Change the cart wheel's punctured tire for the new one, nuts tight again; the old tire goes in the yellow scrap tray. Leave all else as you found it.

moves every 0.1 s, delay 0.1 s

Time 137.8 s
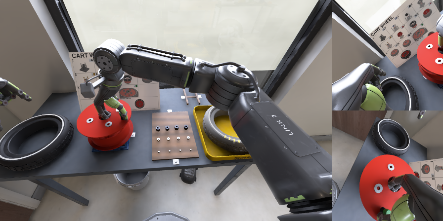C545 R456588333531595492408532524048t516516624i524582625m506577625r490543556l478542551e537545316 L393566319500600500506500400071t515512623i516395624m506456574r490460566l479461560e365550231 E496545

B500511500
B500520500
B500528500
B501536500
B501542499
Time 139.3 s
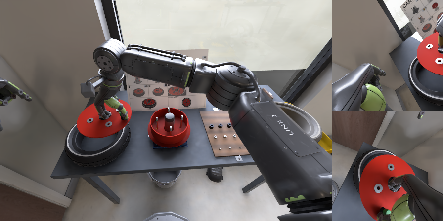C545 R457588333531595492408532524048t516516624i524582625m506577625r490543556l478542551e538545316 L393566319500600500506500400071t515512623i516395624m506456574r490460566l479461560e366549231 E496545

B500530499
B500523500
B500515500
hold
hold
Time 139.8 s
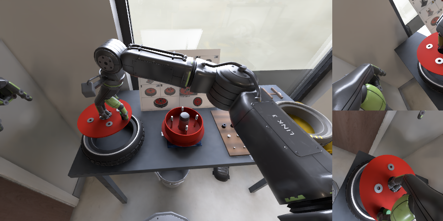C545 R457588333531595492408532524048t516516624i524582625m506577625r490543556l478542551e539545316 L394566319500600500506500400071t515512623i516395624m506456574r490460566l479461560e367549231 E496545

hold
hold
Rt500508499m499495498
hold
hold
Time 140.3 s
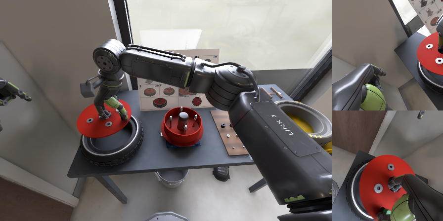C545 R456588333531595492408532524048t516516624i524582625m506577625r490543556l478542551e537545316 L393566319500600500506500400071t515512623i516395624m506456574r490460566l479461560e365550231 E496545

hold
hold
R501508498e500501500
R501519498499500502500e502502501
R501529498e502510502 L500499499
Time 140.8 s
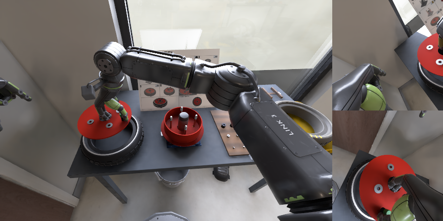C545 R456592332530595491408532524048t515516624i524582625m506576625r490543556l478542551e538545316 L393566319500600500506500400071t515512623i516395624m506456574r490460566l479461560e365549231 E496545

R502533498499501502500t502509500m500496499e503517502 Le500499499
R502532498
R502528498
R500518498
R500513499
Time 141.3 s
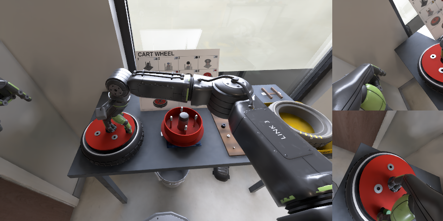C545 R457608332529595490408531524048t515516624i524582625m506577625r490543556l478542551e539553317 L393566319500600500506500400071t515512623i516395624m506456574r490460566l479461560e365550230 E496545

R500507499e499511499
R501505499t501507499i500494499m500497499e500510499
R501502499t500502500i500498500m500499500e498503500
R500500500t500499500i500501500m500501500
R499500500t500497500i500504500m500503500
